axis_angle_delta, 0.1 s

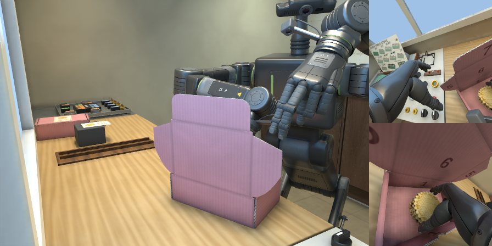R 530 8 886, 0 0 -100, 84 -54 0, 96, tips 15 -11 123, 24 105 125, 6 105 125, -10 40 66, -21 39 59. L 599 189 1083, 7 -20 -98, -100 -2 -7, 96, tips 15 12 123, 24 -106 124, 7 -106 126, -10 -40 67, -22 -39 60. Base. Camera 1127 376 1223, -74 -62 -24, -64 77 -3

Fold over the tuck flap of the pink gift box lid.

right position: 0.0 0.1 0.3; thumb: 0.0 0.0 0.0; index: 0.0 0.0 0.0; middle: 0.0 0.0 0.0; ring: 0.0 0.0 0.0; little: 0.0 0.0 -0.1
left position: 0.0 0.0 0.0; gripper: 9.6; thumb: 0.0 0.0 0.1; index: 0.0 0.0 0.0; middle: 0.0 0.0 0.0; ring: 0.0 0.0 0.0; little: 0.0 0.0 0.1
base: 0.0 0.0 0.0
